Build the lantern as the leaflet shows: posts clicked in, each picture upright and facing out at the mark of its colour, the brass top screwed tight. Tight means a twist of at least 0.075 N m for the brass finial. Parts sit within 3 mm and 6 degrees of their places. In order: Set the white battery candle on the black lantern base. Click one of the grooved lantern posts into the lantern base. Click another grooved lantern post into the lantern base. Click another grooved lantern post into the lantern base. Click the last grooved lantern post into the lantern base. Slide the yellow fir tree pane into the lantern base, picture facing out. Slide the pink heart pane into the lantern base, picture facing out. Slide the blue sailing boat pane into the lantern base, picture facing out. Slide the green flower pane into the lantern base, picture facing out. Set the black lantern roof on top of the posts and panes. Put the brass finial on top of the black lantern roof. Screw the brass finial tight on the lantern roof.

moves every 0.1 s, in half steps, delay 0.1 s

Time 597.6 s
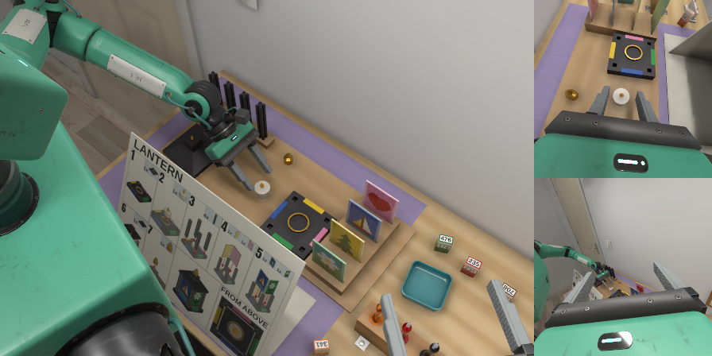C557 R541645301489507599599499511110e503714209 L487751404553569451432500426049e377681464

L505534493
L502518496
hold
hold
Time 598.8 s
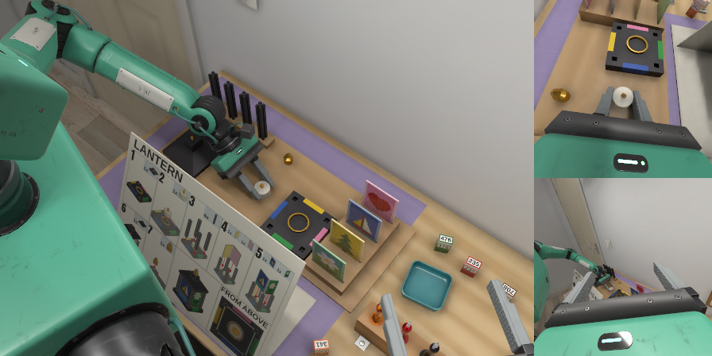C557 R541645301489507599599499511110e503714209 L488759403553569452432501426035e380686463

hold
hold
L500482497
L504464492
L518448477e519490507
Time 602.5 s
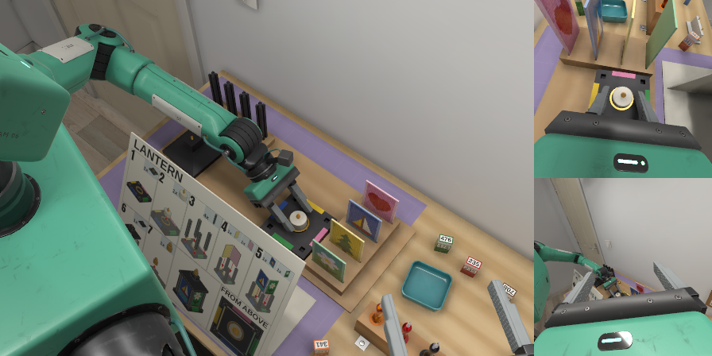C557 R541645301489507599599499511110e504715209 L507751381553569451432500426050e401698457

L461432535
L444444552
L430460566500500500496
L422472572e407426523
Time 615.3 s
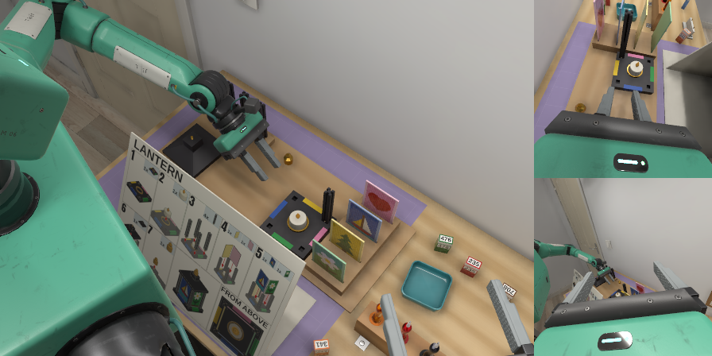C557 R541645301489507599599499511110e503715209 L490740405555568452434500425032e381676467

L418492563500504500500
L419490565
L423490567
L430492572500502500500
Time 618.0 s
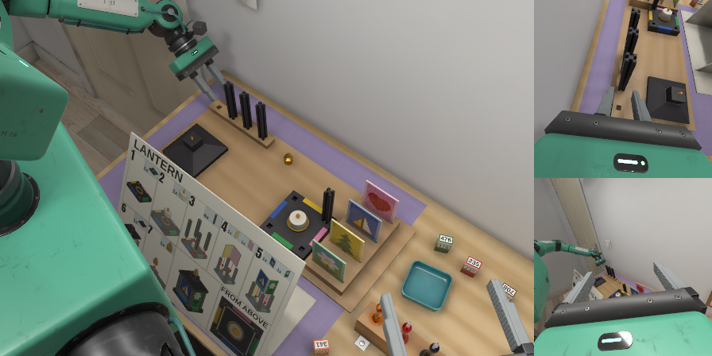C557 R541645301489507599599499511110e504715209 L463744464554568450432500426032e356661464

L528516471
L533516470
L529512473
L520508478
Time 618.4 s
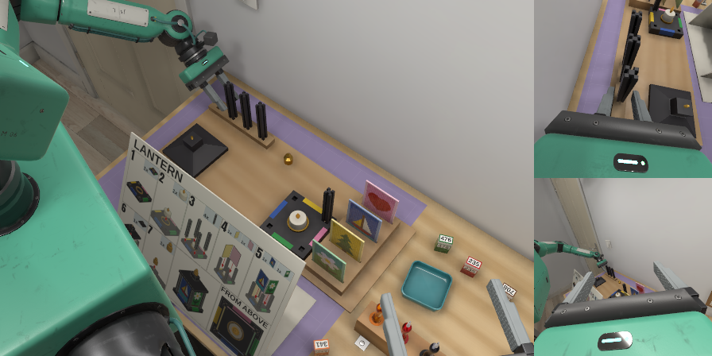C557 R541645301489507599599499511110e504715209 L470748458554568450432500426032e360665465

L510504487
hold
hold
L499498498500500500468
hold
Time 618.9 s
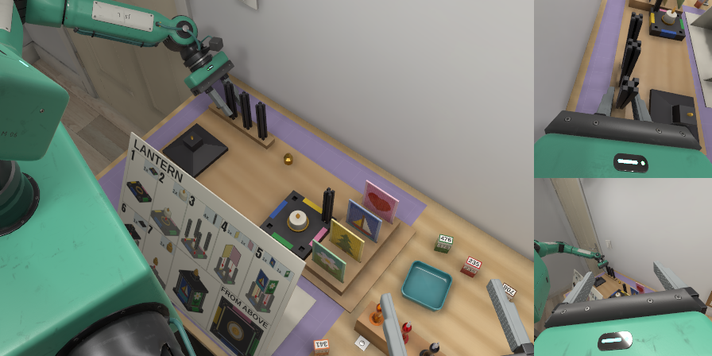C557 R541645301489507599599499511110e504715209 L472749456554568450432500426032e362667465

hold
hold
hold
hold
L499478498
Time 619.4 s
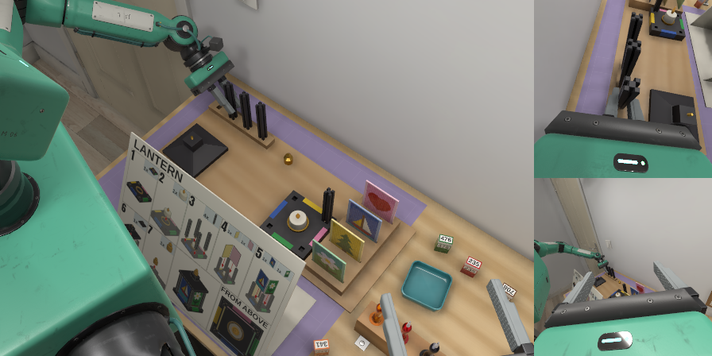C557 R541645301489507599599499511110e504715209 L472749456554568450432500426015e362667465

L498458494
L493450467
L489454436
L490462412
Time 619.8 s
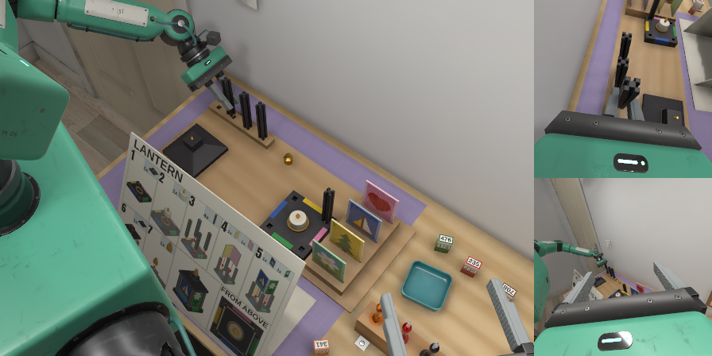C557 R541645301489507599599499511110e504715209 L471741451554568450432500426015e360663465

L495472400
L505478394
L515484396
L524490397
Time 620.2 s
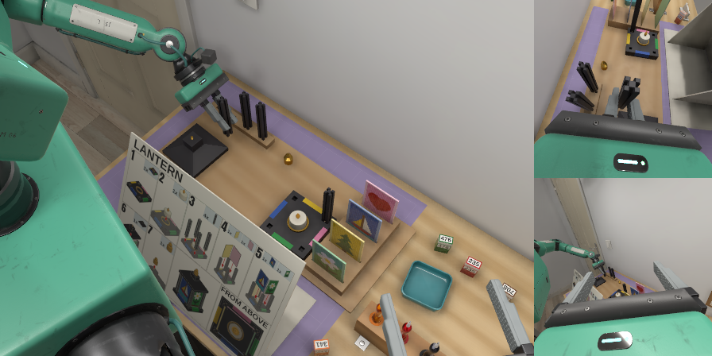C557 R541645301489507599599499511110e504715209 L471735430554568451432500426015e356660464

L532492398500498500500e544520513
L539496400
L543500402
L547506406499498498500
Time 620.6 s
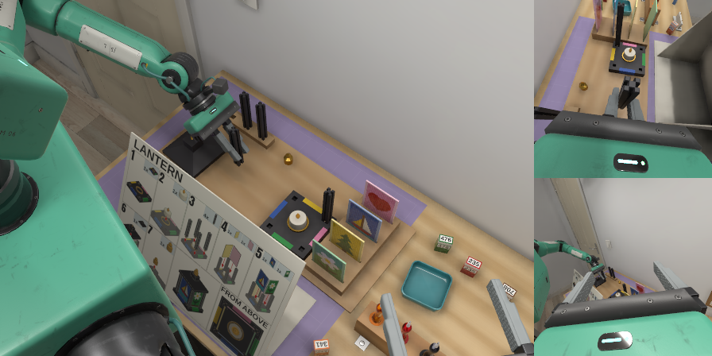C557 R541645301489507599599499511110e504714209 L479734408554568451433500426015e365665466

L551506408
L554510408
L556512411e592570486
L560516416500498500500e594570479
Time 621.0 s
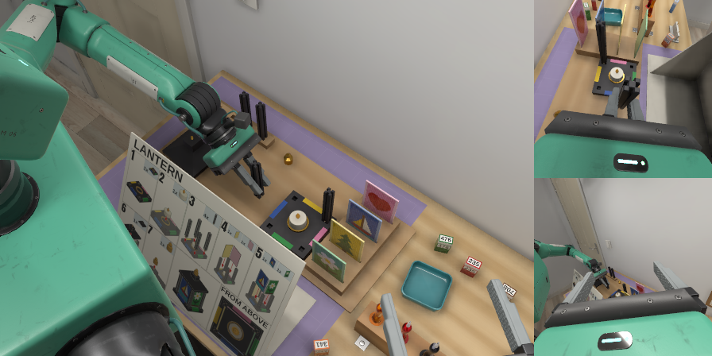C557 R541645301489507599599499511110e504714209 L490736388555568451433500425015e382678466

L562516418e592572470
L561516420500498500500e590568461
L559516424e584562457
L548512439e567546462
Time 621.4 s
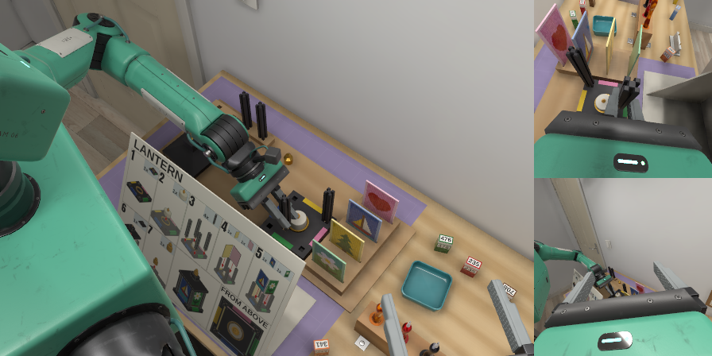C557 R541645301489507599599499511110e504715209 L504740371555568451434499425015e402693460

L535508458e548530473
L516502479
hold
L496498501
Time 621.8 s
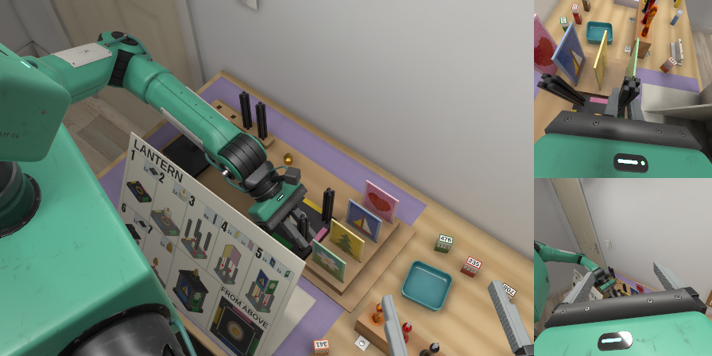C557 R541645300489507599599499511110e504715209 L511742363555568452434500425015e413700454

hold
hold
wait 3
L497498503
hold
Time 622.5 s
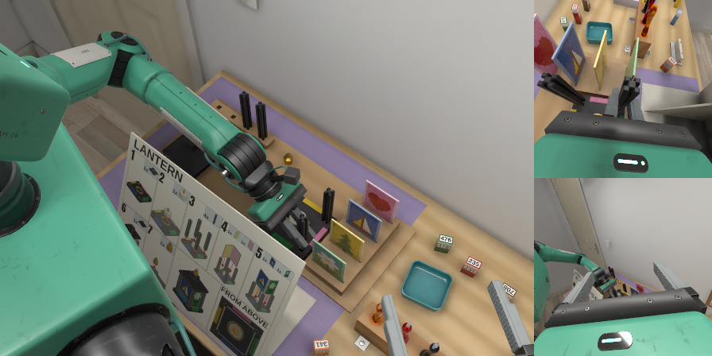C557 R541645301489507599599499511110e504715209 L510742363555568452434500425015e413700454

hold
hold
L496502501
L496508501
L496510501
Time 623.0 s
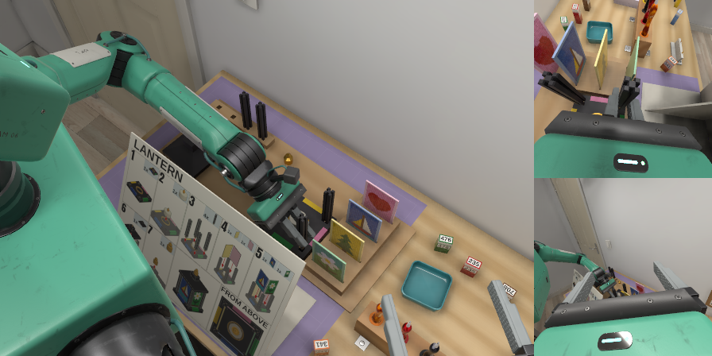C557 R541645301489507599599499511110e504715209 L510743363555568452434500425015e412700454

L497510500
L497512500
L500514500
L500516500
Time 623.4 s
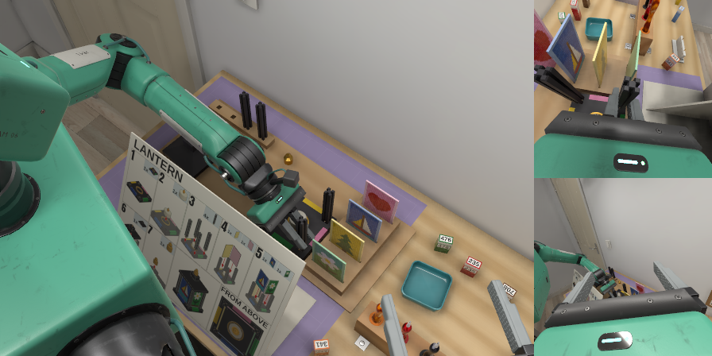C557 R541645301489507599599499511110e504715209 L510745363555568452434500425015e412701453

L499520498
L500520497
L500528497
hold
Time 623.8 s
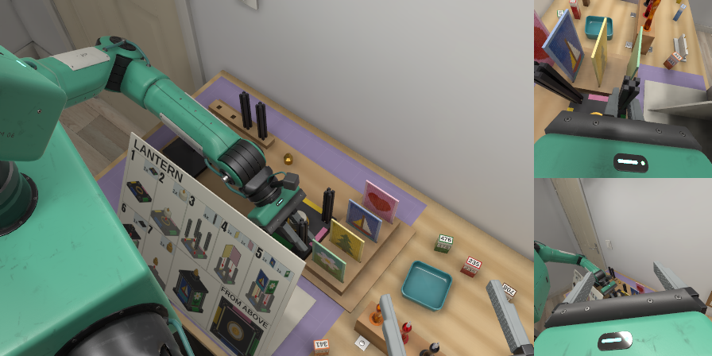C557 R540645301489507599599499511110e504714209 L510747363556567452434500425015e412702452

hold
L500518500
L497508500
L496498501
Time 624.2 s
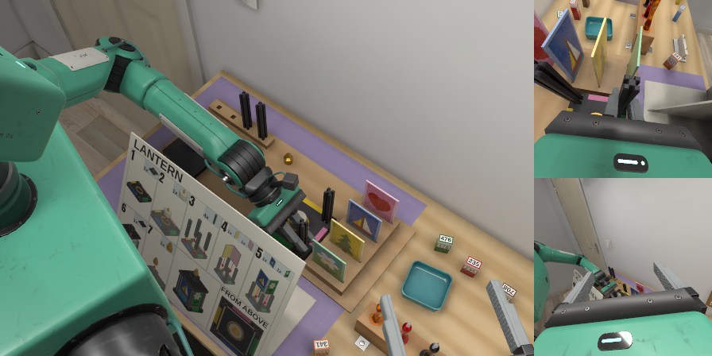C557 R541645301489507599599499511110e504715209 L510747363556567451434500425015e411703452

L494490502e507490505
L494488502e507490505
Le504494502
L497494500
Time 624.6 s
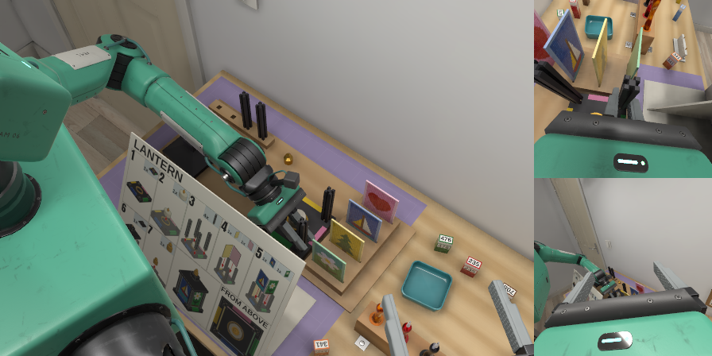C557 R541645301489507599599499511110e504715209 L510746363555568451434499425015e412702453

hold
hold
L498502501
L498508501502498499517
L497506500
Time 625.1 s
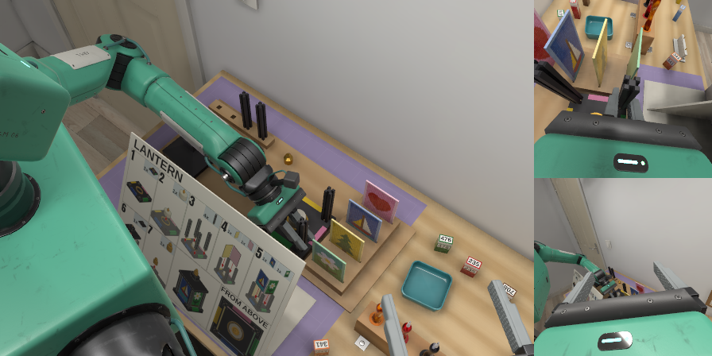C557 R541645301489507599599499511110e504715209 L510747363555568452434499425015e412702453

L497500500500500500500
hold
L495498504
L482492513
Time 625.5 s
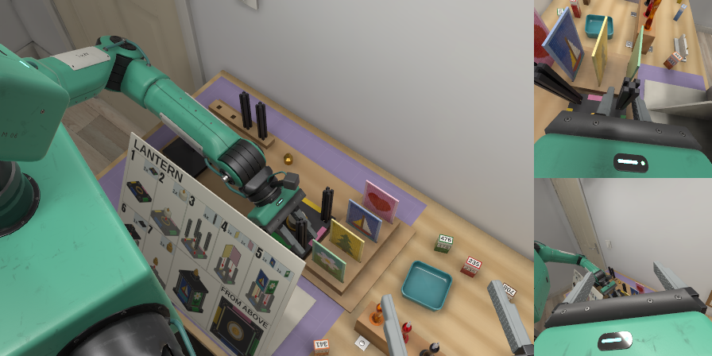C557 R541645301489507599599499511110e504715209 L510747363555568452435499424032e411702453

L466484525
L451476541
L440470553e437446540
L436472567
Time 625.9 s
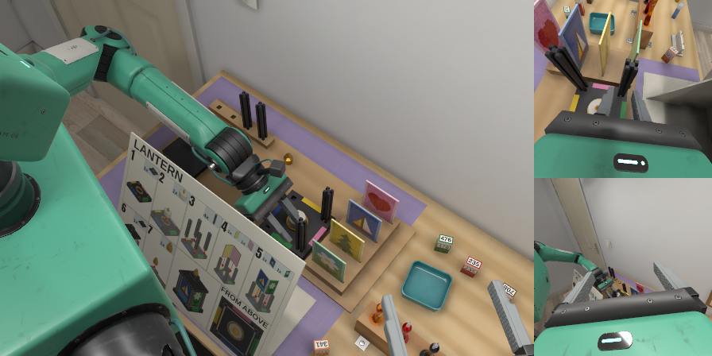C557 R541645301489507599599499511110e504715209 L502743370556568452435500424032e404698456

L435476578
L438482585500502500500
L444486589
L448488590
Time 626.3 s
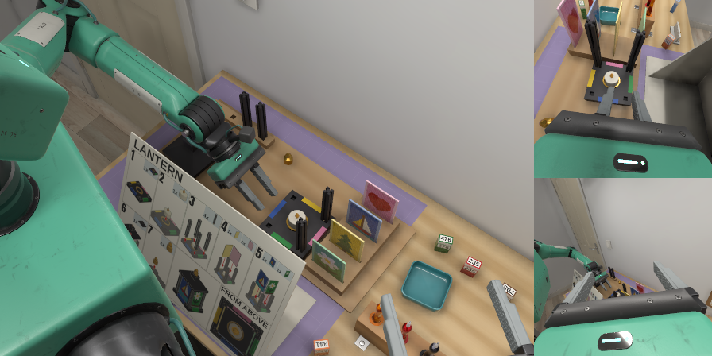C557 R541645301489507599599499511110e503715209 L489739387555568452434500425032e386683465

L449490592e428426510
L449492595500502500500
L450492596
L452494595
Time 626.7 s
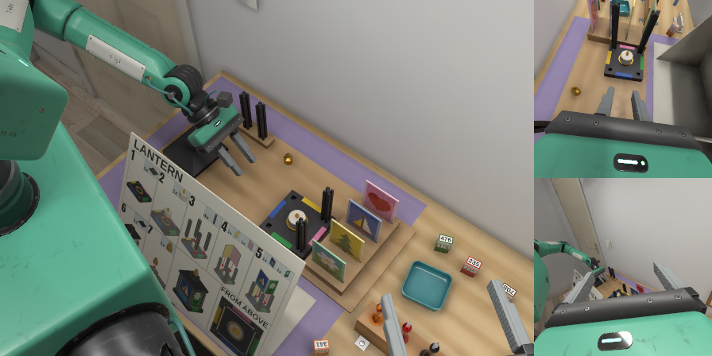C557 R541645301489507599599499511110e503714209 L478737408555568451434500425032e370667467

L452496592500502500500
L453498594
L456498594
L461502597
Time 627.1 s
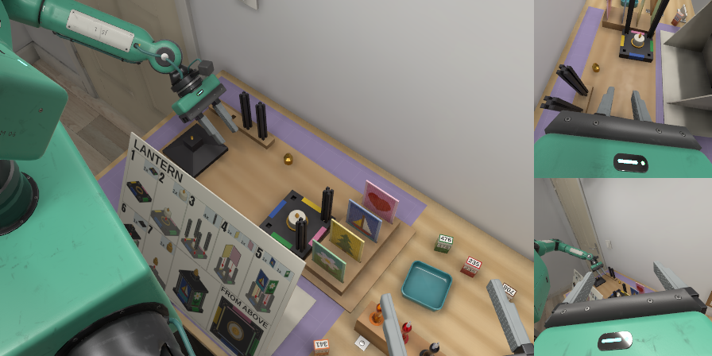C557 R541645301489507599599499511110e503714209 L468737428555568451433499425032e356659464

L471510597502502499500
L501520592
L530530579
L542528556
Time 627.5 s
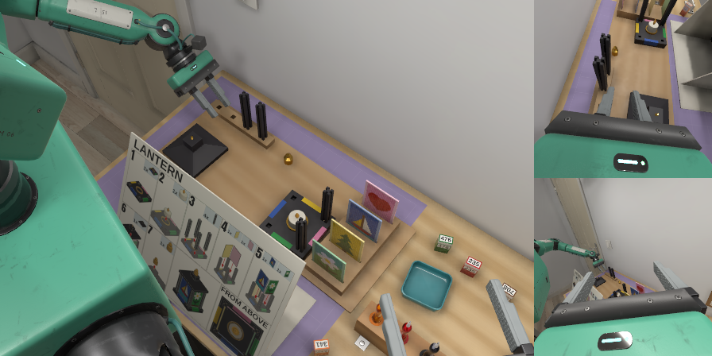C557 R541645301489507599599499511110e504714209 L466740449555567450433500426032e353658463

L537522532e544524513
L520510512
hold
hold
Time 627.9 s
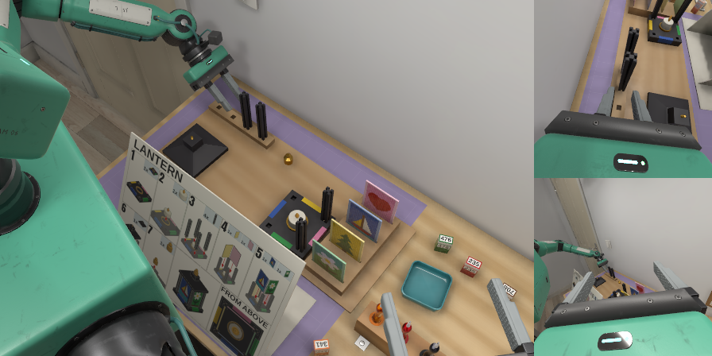C557 R541645301489507599599499511110e504714209 L472744455554568450433500426032e362663465

L499498498
hold
hold
L500498497
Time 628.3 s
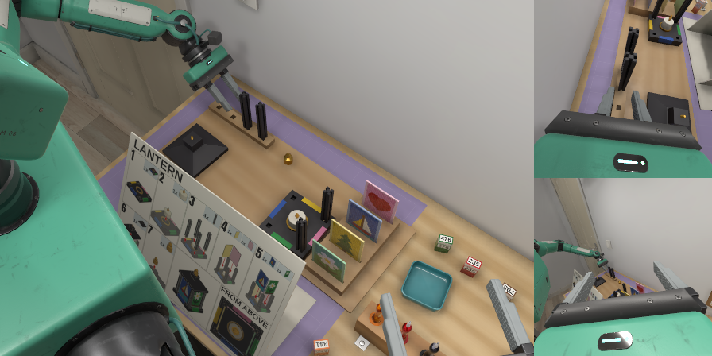C557 R541645301489507599599499511110e503715209 L472744455554568451433500426032e362663465

L500498497
L500498497
hold
hold
L509504490
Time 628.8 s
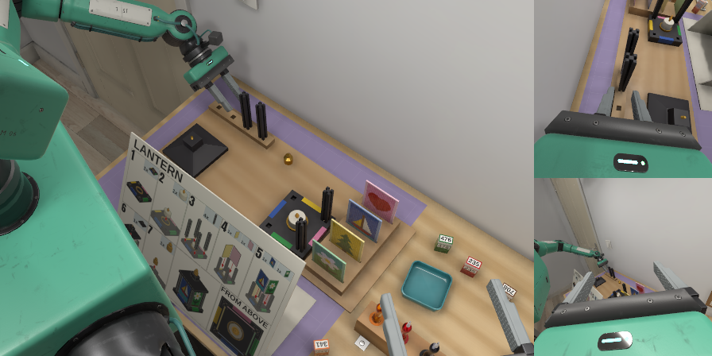C557 R541645301489507599599499511110e504714209 L473744455555568451433500426032e362663465

L520510481
L527516473498502501500
L531516469
L529512473
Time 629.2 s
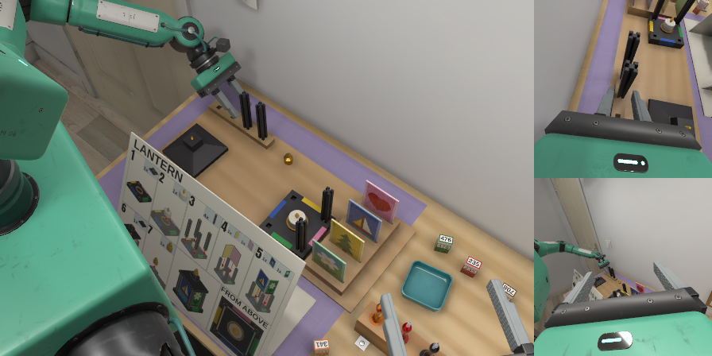C557 R541645301489507599599499511110e504714209 L477747451554568450432499427032e365666466

L522506479
L511502488
hold
hold
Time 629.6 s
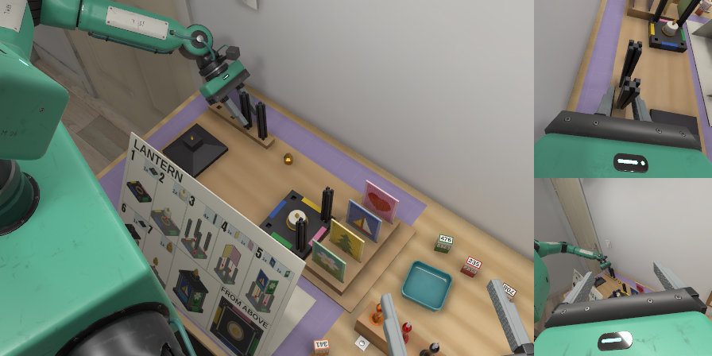C557 R541645301489507599599499511110e504714209 L481748447554568450432499427032e369668467

L499498498501500502468
hold
L499500498500500500500
hold
hold
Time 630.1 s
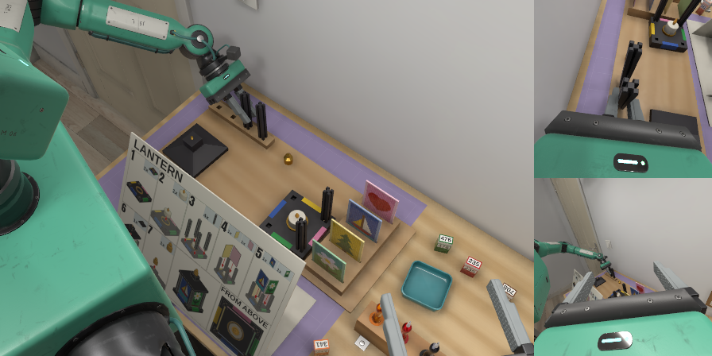C557 R541645301489507599599499511110e504714209 L481748447553568450432499427015e369668467

hold
L496482498
L495462494
L493448472
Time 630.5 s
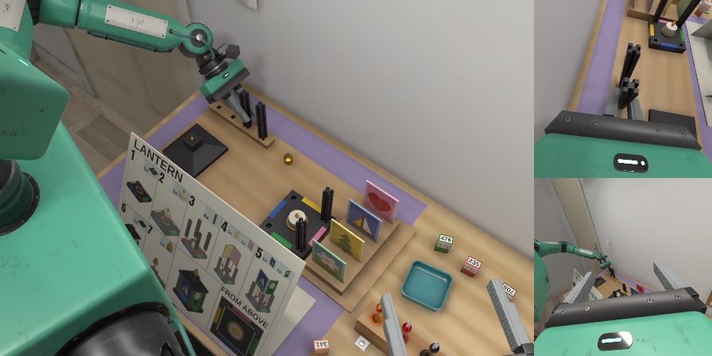C557 R541645301489507599599499511110e503715209 L481746447553568450432499426015e369668467

L490446444
L494450421
L506458407500498500500
L524464407
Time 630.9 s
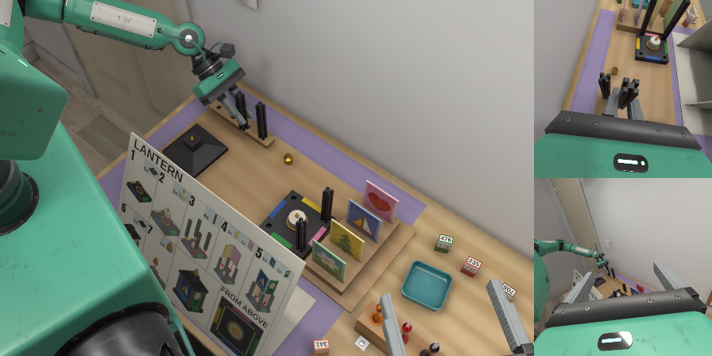C557 R541645301489507599599499511110e503715209 L480736435554568450432499426015e365663466

L539470410e544504513
L552478412499500498500
L560486416499498498500
L563500419
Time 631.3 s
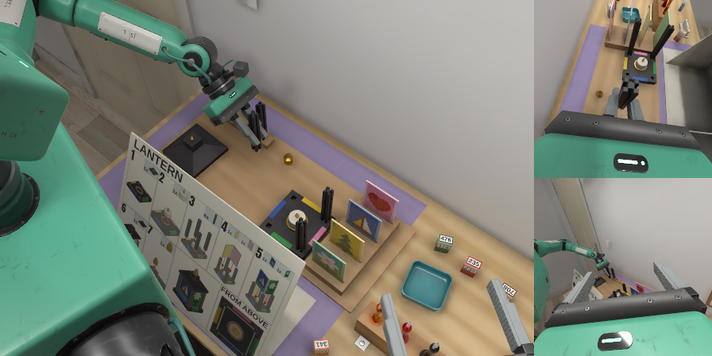C557 R541645301489507599599499511110e504715209 L489730415554568451433499426015e373664469

L565514425
L560534432500498500500
L554546440e585542489
L538544455
